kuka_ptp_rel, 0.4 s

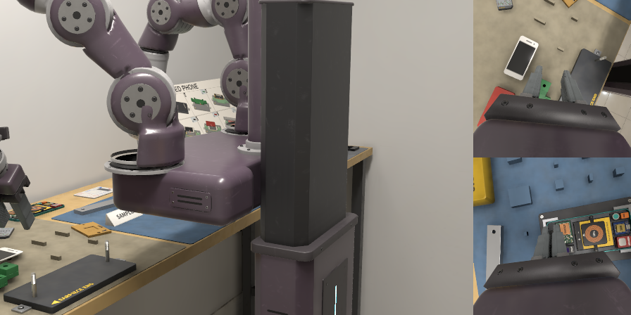R joints -1 11 71 87 -74 35 -19, 338 -307 34, 0 -55 -84, -100 0 0, 8. L joints 34 34 8 133 67 35 7, 328 225 110, 16 -53 -83, -96 -27 0, 39. Torso joints 717. Base. Camera -573 1039 455, 47 -86 -20, -88 -48 0

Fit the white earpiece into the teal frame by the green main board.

R: PTP_REL {A1 0.04, A2 -0.01, A3 -0.13, A4 0.09, A5 0.06, A6 0.04, A7 -0.16}
R: GRIP(6.9)
